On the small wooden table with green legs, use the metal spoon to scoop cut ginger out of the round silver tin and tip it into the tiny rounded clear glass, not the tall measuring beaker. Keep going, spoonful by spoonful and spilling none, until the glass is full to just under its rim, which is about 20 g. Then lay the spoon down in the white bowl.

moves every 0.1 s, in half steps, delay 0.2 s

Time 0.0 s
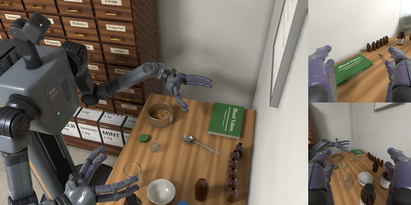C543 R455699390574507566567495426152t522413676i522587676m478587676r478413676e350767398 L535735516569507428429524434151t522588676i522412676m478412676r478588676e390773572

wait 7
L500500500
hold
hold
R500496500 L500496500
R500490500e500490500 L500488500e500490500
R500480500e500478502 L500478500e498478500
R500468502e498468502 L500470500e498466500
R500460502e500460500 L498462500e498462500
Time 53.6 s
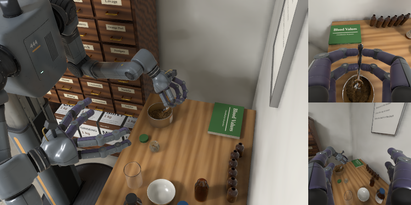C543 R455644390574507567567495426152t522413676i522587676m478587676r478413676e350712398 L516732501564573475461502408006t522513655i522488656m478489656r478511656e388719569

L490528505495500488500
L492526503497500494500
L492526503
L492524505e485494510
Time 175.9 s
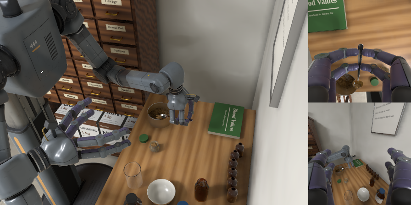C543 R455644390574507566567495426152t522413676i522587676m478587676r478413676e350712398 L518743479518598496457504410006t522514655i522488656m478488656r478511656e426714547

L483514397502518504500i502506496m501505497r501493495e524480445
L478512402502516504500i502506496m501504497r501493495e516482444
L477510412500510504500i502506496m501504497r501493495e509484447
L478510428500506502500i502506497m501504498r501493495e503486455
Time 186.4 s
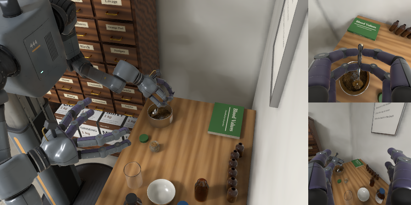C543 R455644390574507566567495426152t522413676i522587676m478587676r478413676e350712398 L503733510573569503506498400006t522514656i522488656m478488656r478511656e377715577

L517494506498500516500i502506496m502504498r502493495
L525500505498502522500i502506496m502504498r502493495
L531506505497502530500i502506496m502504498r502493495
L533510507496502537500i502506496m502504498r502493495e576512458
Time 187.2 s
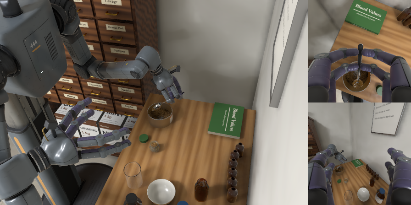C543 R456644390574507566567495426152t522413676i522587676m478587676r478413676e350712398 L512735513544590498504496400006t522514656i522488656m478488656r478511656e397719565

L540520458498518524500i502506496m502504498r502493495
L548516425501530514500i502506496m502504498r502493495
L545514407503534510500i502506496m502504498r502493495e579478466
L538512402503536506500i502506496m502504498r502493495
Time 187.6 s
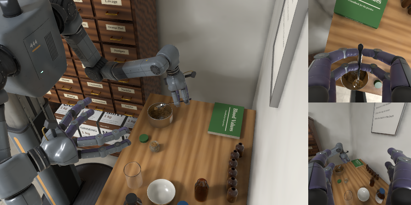C543 R455644390574507566567495426152t522413676i522587676m478587676r478413676e350712398 L520740507523597494495495400006t522514656i522488656m478488656r478511656e413718556

L530512398503536506500i502506496m502504498r502493495
L519514395503536506500t500498499i502505497m501503499r501494496
L505514395504534504500i502505497m501503499r501494496
L491514394504532504500i502505497m501503499r501494496
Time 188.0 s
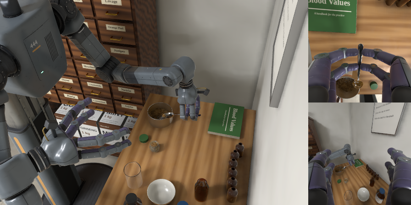C543 R456644390574507566567495426152t522413676i522587676m478587676r478413676e350712398 L527743485514599492468497405006t522514656i522488656m478488656r478511656e430712546

L477514394502528502500i502505497m501503498r501494496e519482454
L465512397502526500500i502505497m501503498r501494496e510486457
L454508404502522500500i502505497m501503498r501494496e500490458
L449504411500516498500i502505497m501503499r501494496
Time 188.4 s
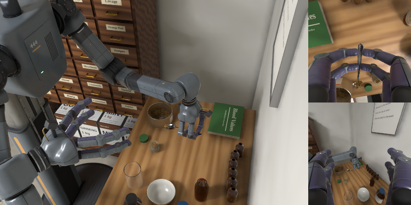C543 R456644390574507566567495426152t522413676i522587676m478587676r478413676e350712398 L525746462509599493448499415006t522514655i522488656m478488656r478511656e437707535

L448504427500510498500i502505497m501503499r501494496
L452504445500508498500i502505497m501503499r501494496
L464502465i502505497m501503498r501494496
L478500482i502505497m501503498r501494496
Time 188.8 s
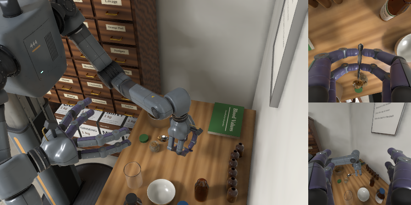C543 R455644390574507566567495426152t522413676i522587676m478587676r478413676e350712398 L514748444509599493438500421006t522514655i522488656m478488656r478511656e436706526

L491500495i502505497m501503498r501494496
Li502505497m501503499r501494496
L500498500i502505497m501504499r501494496
Li502505497m501504499r501494496
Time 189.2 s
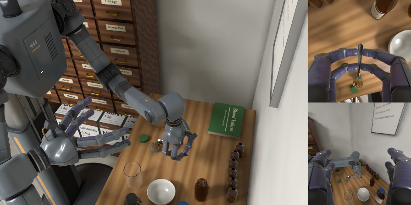C543 R455644390574507566567495426152t522413676i522587676m478587676r478413676e350712398 L510748440510599493437501422006t522514655i522488656m478488656r478511656e434706524

Li502505497m501503498r501494496
Li502505497m501503498r501494496
L500500502500500498500i502505497m501503498r501494496
L498498502498500496500i502505497m501503498r501494496
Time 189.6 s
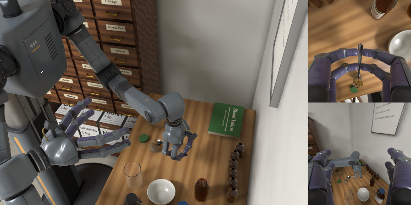C543 R455644390574507566567495426152t522413676i522587676m478587676r478413676e350712398 L510748440510599492437500422006t522514655i522488656m478488656r478511656e434706524

L496494502493500493500i502505497m501503498r501494496
L494488505491500487500i502505497m501504498r501494496
L491484507488500481500i502505497m501504498r501495496
L489480511483500476500i502505497m501504498r501495496
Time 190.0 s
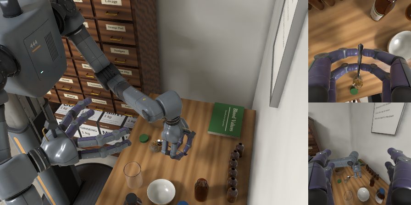C543 R456644390574507567567495426152t522413676i522587676m478587676r478413676e350712398 L509747440513599490437500422006t522514655i522488656m478488656r478511656e432708526

L485478514481498474500i502505497m501504498r501494496e460530562
L483476514479498474500i502505497m501503499r501494496
L483474514479500476500i502505497m501503499r501494496
L482474516479500476500i502505497m501503499r501494496
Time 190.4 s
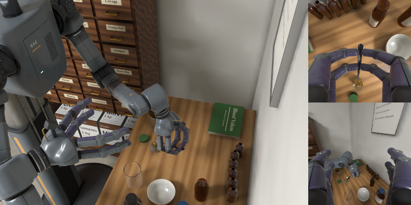C543 R455644390574507567567495426152t522413676i522587676m478587676r478413676e350712398 L508743442530593479438502422006t522514655i522488656m478488656r478511656e425714536

L480474516479500476500i502505497m501504498r501494496
L480476518480500478500i502505497m502504498r501494496
L480478518482500480500i502505497m502504498r501494496
L482482518484500480500i502505497m502503499r501494496
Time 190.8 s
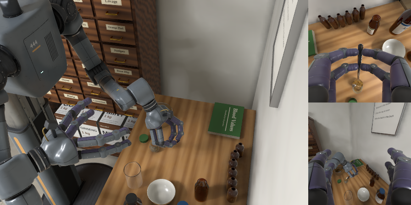C543 R455644390574507567567495426152t522413676i522587676m478587676r478413676e350712398 L504736445548580463438501421006t522514655i522488656m478488656r478511656e414718550

L482484516484500480500i502505497m502503499r501494496e458500557
L482484516484500480500i502505497m502504499r501494496
L480486518482500480500i502506497m502504498r501495496
L478486520482500480500i502506497m502504498r501494496
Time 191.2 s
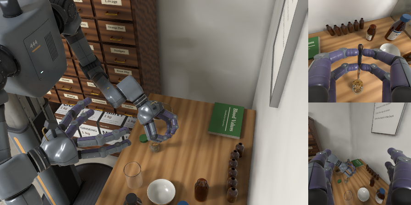C543 R455644390574507567567495426152t522413676i522587676m478587676r478413676e350712398 L500731448558568455438500421006t522514655i522488656m478488656r478511656e404719562

L476486523482500478500i502505497m502503498r501494496
L474488523480500478500i502505497m502503498r501494496
L474492523482500478500i502505497m502503498r501494496
L478494520484500480500i502505497m502503499r501495496
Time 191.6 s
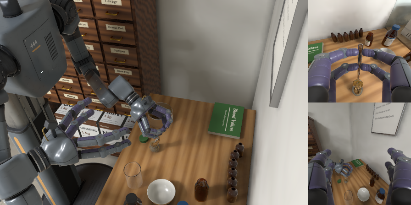C543 R455644390574507567567495426152t522413676i522587676m478587676r478413676e350712398 L496727452567552447438499421006t522514655i522488656m478488656r478511656e392718572

L483496514488500485500i502505497m502504499r501495496e447488512
Li502505497m502504499r501495497
Li502506497m502503499r501494497
Li502506496m502503498r501494496
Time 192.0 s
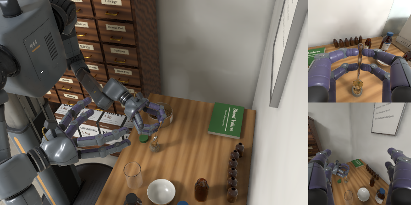C543 R455644390574507567567495426152t522413676i522587676m478587676r478413676e350712398 L491725456573535441438498422006t522514655i522488656m478488656r478511656e378715578

L508502497502500504500i502505497m502503498r501494496
L515502488509500511500i502505497m502503498r501494496
L522504482516500518500i502505497m502503499r501495497
L530508475521500524500i502506497m502503499r501495497
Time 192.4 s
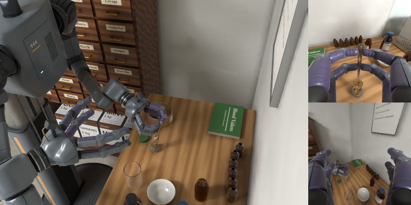C543 R455644390574507566567495426152t522413676i522587676m478587676r478413676e350712398 L492726456572537442438498422006t522514655i522488656m478488656r478511656e378715578

L531510473525500528500i502506496m502503498r501495496
L529508473525500530500i502506496m502504498r501495496e590512438
L526508475525500530500i502506496m502503498r501495496e586506433
L524508477525500530500i502505497m502503499r501494497
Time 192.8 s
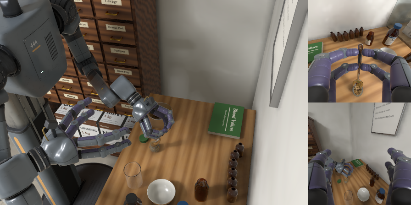C543 R456644390574507566567495426152t522413676i522587676m478587676r478413676e350712398 L498728450564558450438500421006t522514655i522488656m478488656r478511656e395718571

L524508479525500530500i502505497m502503499r501494497
L524510479525500530500i502506497m502503499r501494497
L527502489523498528500i502506496m502503498r501495496
L529486507521496526500i502506496m502504498r501495496
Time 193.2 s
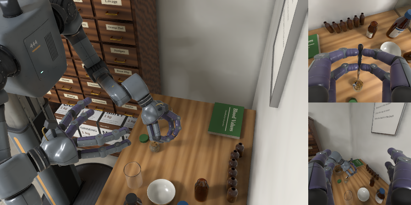C543 R455644390574507566567495426152t522413676i522587676m478587676r478413676e350712398 L503731446549579462438501421006t522514655i522488656m478488656r478511656e412718555

L530472537516494520500i502506496m502504498r501495496
L530464571509488513500i502506497m502503499r501495497e526488503
L528466594503484506500i502506497m502503499r501495497e509496531
L529472602498482500500i502506497m502503499r501495497e496504541
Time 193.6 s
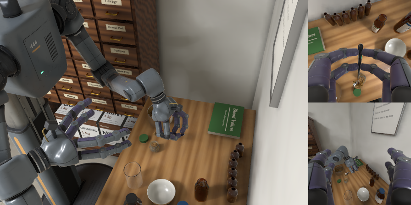C543 R456644390574507566567495426152t522413676i522587676m478587676r478413676e350712398 L509728450536590475441502419006t522514655i522488656m478488656r478511656e423715542

L527482604498478498500i502506496m502503498r501495496e484508544
L525488602498476496500i502506496m502503498r501495496e477506547
L521496602495476492500i502506496m502503498r501495496e463508554
L515506605495474488500i502506497m502503499r501495497e448510560
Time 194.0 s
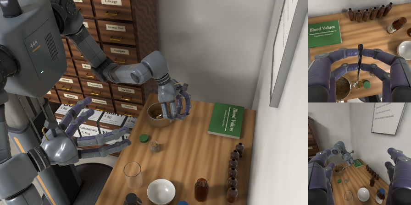C543 R455644390574507567567495426152t522413676i522587676m478587676r478413676e350712398 L514723470538590479452500412006t522514655i522488656m478488656r478511656e423715551

L509512606494474484500i502506497m502503499r501494497e434508563
L505516604492472481500i502506497m502503499r501495497e422504564
L500522597494474479500i502506497m502503499r501495497
L496524581496478480500i502506496m502503498r501495496
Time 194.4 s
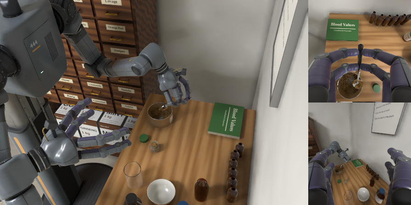C543 R455644390574507567567495426152t522413676i522587676m478587676r478413676e350712398 L519724496551584484472498404006t522514655i522488656m478488656r478511656e412717564

L496520557498482484500i502506496m502503498r501495496
L497514532499488490500i502506496m502503498r501495496
L497508514499494494500i502506497m502503499r501495497
Li502506497m502503499r501495497
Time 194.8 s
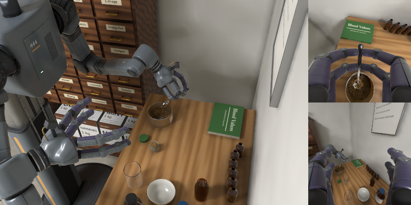C543 R455644390574507567567495426152t522413676i522587676m478587676r478413676e350712398 L518728512563577489487497401006t522514655i522488656m478488656r478511656e394717574

Li502506497m502503499r501495497
L500500500i502506496m502503498r501495496
Li502506496m502503498r501495496
Li502506496m502503498r501495496
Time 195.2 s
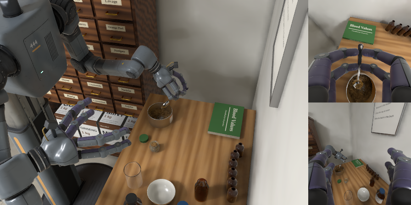C543 R455644390574507567567495426152t522413676i522587676m478587676r478413676e350712398 L518729513565575490488497401006t522514655i522488656m478488656r478511656e391717575

Li502506496m502503499r501495497
Li502506496m502503499r501495497
Li502506496m502503499r501495497
Li502506496m502503499r501495497
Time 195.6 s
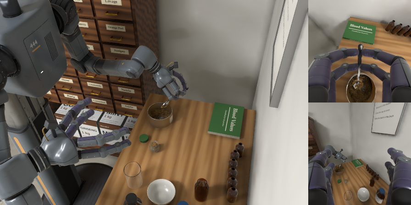C543 R455644390574507566567495426152t522413676i522587676m478587676r478413676e350712398 L518729513565575490488497401006t522514655i522488656m478488656r478511656e391717575

L500500502500498500500i502506497m502503499r501495497
L501500506500494500500i502506497m502503499r501495497
L501500512498488500500i502506497m502503499r501495497e499502494
L502500516496482500500i502506496m502503499r501495497e497504488
L500500522494476501500i502506496m502503498r501495497e490506479
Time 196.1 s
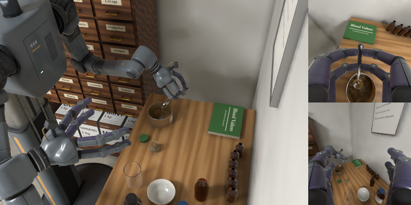C543 R455644390574507566567495426152t522413676i522587676m478587676r478413676e350712398 L518729514565575492490497401006t522514655i522488656m478489656r478511656e391717574

L499500526494472499500i502506496m502503498r501495497e485506475
L494508519497478492500i502506496m502503498r501495497e471502491
L489518507500490484500i502506496m502503499r501495497e457496509
L484526502504496479500i502506496m502503499r501495497e448492519
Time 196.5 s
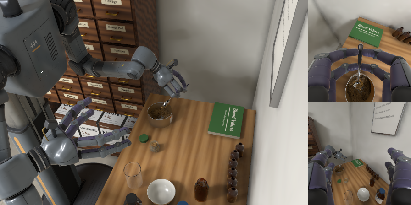C543 R455644390574507566567495426152t522413676i522587676m478587676r478413676e350712398 L519729519566575500507493401006t522514655i522488656m478489656r478511656e389718571

L482528500504500479500i502506497m502503499r501495497
L486528499503500486500i502506497m502503499r501495497
L490528499501500492500i502506496m502503498r501495497
L492528497i502506496m502503498r501495497
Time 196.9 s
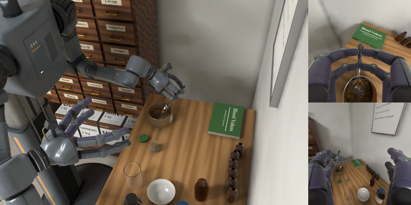C543 R455644390574507567567495426152t522413676i522587676m478587676r478413676e350712398 L516733520574567504512493401006t522514655i522488656m478489656r478511656e379717573

L492526497500502498500i502506496m502503498r501495497
L488520499498500502500i502506496m502503499r501495497
L486514499499500510500i502506496m502503499r501495497
L486510497498500516500i502506496m502503499r501495497
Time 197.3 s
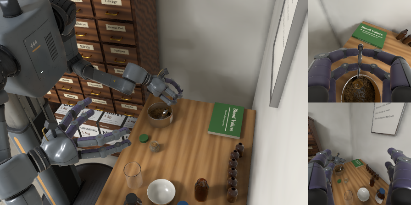C543 R456644390574507566567495426152t522413676i522587676m478587676r478413676e350712398 L514740519578563504510493401006t522514655i522488656m478489656r478511656e374715574

L488512497496500519500i502506496m502503498r501495497e514504499
L488512497498500518500i502506496m502503498r501495497
L488512499498500518500i502506496m502503498r501495497
L486514497496500519500i502506497m502503499r501495497
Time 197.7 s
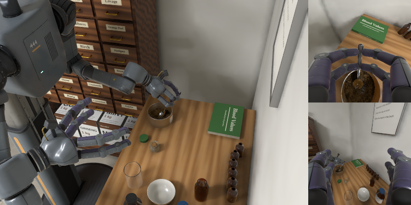C543 R455644390574507566567495426152t522413676i522587676m478587676r478413676e350712398 L511743519571570503511492401006t522514655i522488656m478489656r478511656e375716574

L486514497496500519500i502505497m502503499r501495497
L488514497500496518500i502505497m502503499r501495497
L492512499504494518500i502506496m502503498r501495497
L494498499509492511500i502506496m502503498r501495497
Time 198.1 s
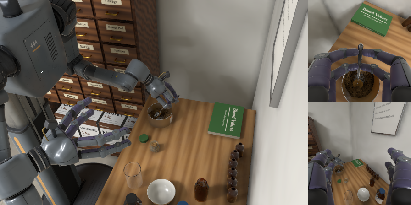C543 R455644390574507566567495426152t522413676i522587676m478587676r478413676e350712398 L507746518561579501512492401006t522514655i522488656m478489656r478511656e377717571

L494480499514488503500i502506496m502503498r501495497e520506484
L490466499513490491500i502506497m502503499r501495497e506500497
L484460498510492481500i502505497m502503499r501495497e483496510
L480460498509494475500i502505497m502503499r501495497e474494517
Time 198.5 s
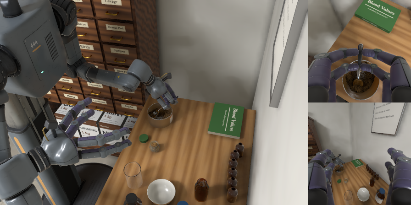C543 R456644390574507566567495426152t522413676i522587676m478587676r478413676e350712398 L506746518555583510519499402006t522514655i522488656m478489656r478511656e381718567

L481464496507496475500i502506496m502503498r501495497e472492521
L489472495504498483500i502506496m502503498r501495497
L498478496503500492500i502506496m502503498r501495497
L506482499i502506496m502503498r501495497
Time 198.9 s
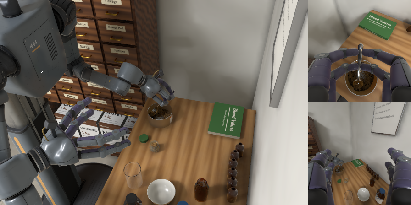C543 R455644390574507567567495426152t522413676i522587676m478587676r478413676e350712398 L502737518567572518524502403006t522514655i522488656m478489656r478511656e377717570

L508484499500500500500i502505497m502503499r501495497
L512488501499500506500i502505497m502503499r501495497
L516492500497502512500i502506497m502503499r501495497
L522498502494502519500i502506496m502503498r501495497
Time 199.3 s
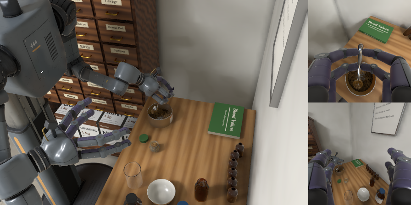C543 R456644390574507566567495426152t522413676i522587676m478587676r478413676e350712398 L503733518570569519524502403006t522514655i522488656m478489656r478511656e377717570

L528502503491504525500i502506496m502503498r501495497
L532508503489504531500i502506496m502503498r501495497e562510461
L534510502490504535500i502506496m502503498r501495497
L532512503488504537500i502505497m502503499r501495497
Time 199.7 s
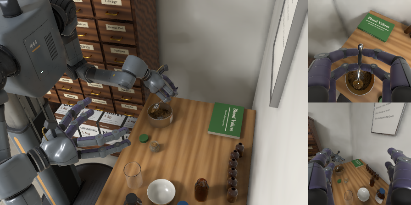C543 R455644390574507566567495426152t522413676i522587676m478587676r478413676e350712398 L507733518560579515522501402006t522514655i522488656m478489656r478511656e385720563

L530514499488506535500i502505497m502503499r501495497
L532516483489510531500i502505497m502503499r501495497
L538520460495516527500i502506496m502503498r501495497
L542518437498526520500i502506496m502503498r501495497
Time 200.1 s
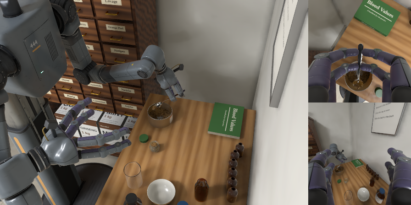C543 R455644390574507566567495426152t522413676i522587676m478587676r478413676e350712398 L513736518537593505518498402006t522514655i522488656m478489656r478511656e400721554

L540514417501532512500i502506496m502503498r501495497e568482475
L533512410503536506500i502505497m502503499r501495497e560482478
L525512407503538506500i502505497m502503499r501495497e553482472
L518512404503538506500i502505497m502503499r501495497e549480467
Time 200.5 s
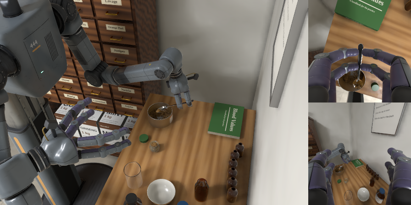C543 R456644390574507566567495426152t522413676i522587676m478587676r478413676e350712398 L522741504522597498501498400006t522514655i522488656m478489656r478511656e416717546

L512512398503536506500i502506496m502503498r501495497e544478463
L499512396502536504500i502506496m502503498r501495497
L487512395504536502500i502506496m502503498r501495497
L475512394504534502500i502505497m502503499r501495497
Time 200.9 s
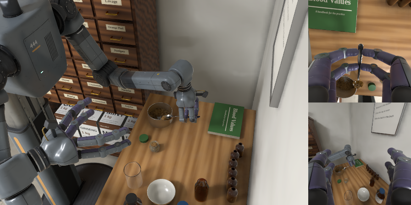C543 R455644390574507566567495426152t522413676i522587676m478587676r478413676e350712398 L526744483516599496472501404006t522514655i522488656m478489656r478511656e428713538

L467508395502534500500i502505497m502503499r501495497
L459506400502530498500i502505497m502503499r501495497
L452506406502526498500i502506497m502503498r501495497e497492470
L450502421500522496500i502506497m502503498r501495497
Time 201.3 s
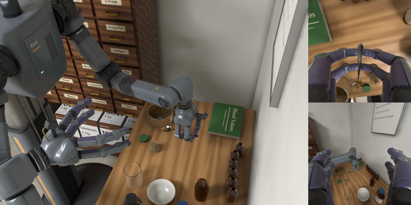C543 R455644390574507566567495426152t522413676i522587676m478587676r478413676e350712398 L521746460514599496448504415006t522514655i522488656m478489656r478511656e432709529

L453500438500516496500i502505497m502503498r501495497
L463500458498510498500i502505497m502503499r501495497
L477500476i502505497m502503499r501495497
L489500489498502500500i502505497m502503499r501495497
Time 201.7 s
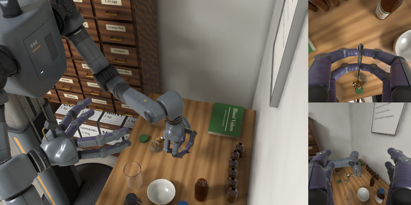C543 R455644390574507566567495426152t522413676i522587676m478587676r478413676e350712398 L511747442515599495434506425006t522514655i522488656m478489656r478511656e431708522

Li502505497m502503498r501495497
Li502505497m502503498r501495497
Li502505497m502503498r501495497
Li502505497m502503498r501495497
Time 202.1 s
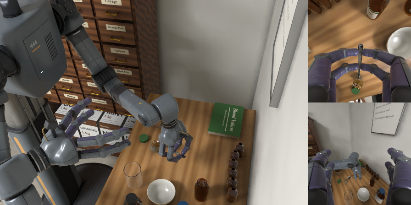C543 R455644390574507566567495426152t522413676i522587676m478587676r478413676e350712398 L508747438516599493433506426006t522514655i522488656m478489656r478511656e429708521

Li502505497m502503498r501495497
Li502505497m502503498r501495497
L498498498500504498500i502505497m502503498r501495497
L492496497497508494500i502505497m502503498r501495497
